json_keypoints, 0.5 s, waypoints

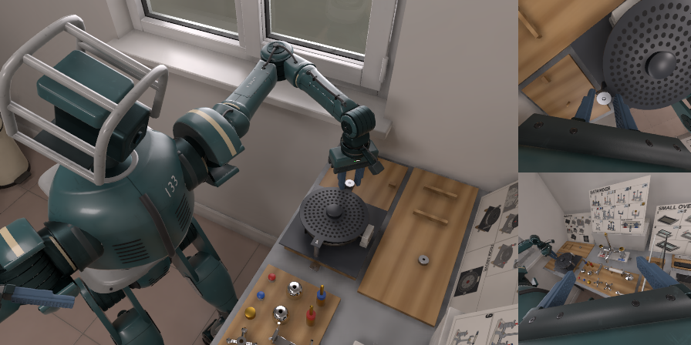R 315 -244 458, 56 68 -47, 73 -67 -10, 110. L 265 477 123, 0 0 -100, -51 -86 0, 33. Base. Camera 665 -185 994, -51 45 -74, 71 71 -6
{"right": {"points": [247.8, -325.3, 514.2, 267.8, -199.8, 464.3, 363.0, -287.4, 451.6]}, "left": {"points": [264.8, 477.0, 242.9, 251.2, 454.4, 122.9, 278.5, 500.2, 123.0]}, "base": [0.0, 0.0, 0.000]}

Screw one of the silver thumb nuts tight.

{"right": {"points": [247.9, -325.3, 514.1, 267.9, -199.8, 464.2, 363.2, -287.4, 451.5]}, "left": {"points": [265.1, 476.9, 242.8, 256.2, 462.6, 122.7, 274.4, 491.8, 122.8]}}
